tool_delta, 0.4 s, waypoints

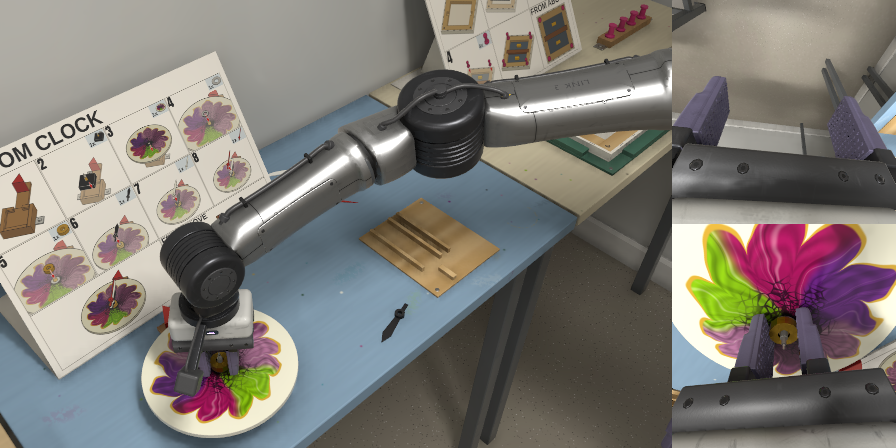R -144 738 539, 0 100 0, -100 0 -7, 24. L 332 535 280, 0 100 0, -68 0 74, 94. Base. Camera 798, 0 68 73, 100 -1 0

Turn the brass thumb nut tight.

R499501500500499594476 L500500500 B500500500
